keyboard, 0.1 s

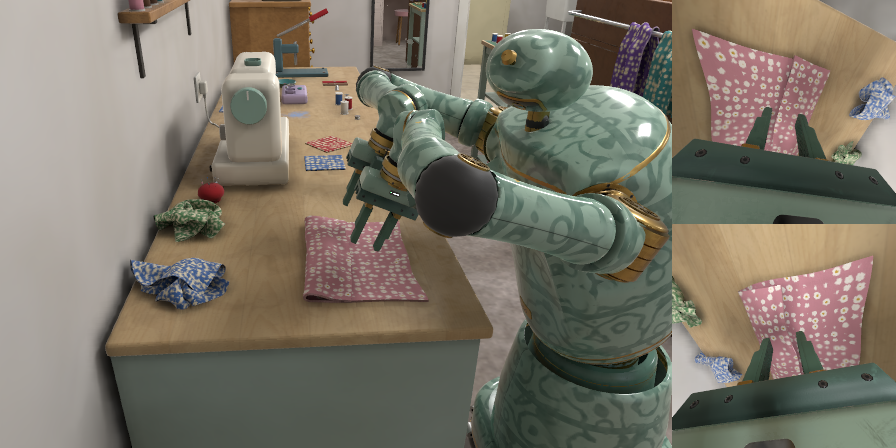R 43 467 1009, -39 92 -2, 92 39 4, 34. L 55 468 857, -39 92 -2, -92 -39 -4, 34. Base. Camera 686, 0 46 89, 100 0 0

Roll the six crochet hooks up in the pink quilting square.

R> d16 f5 w1 l4 z16 L> d16 f4 i1 l3 z16
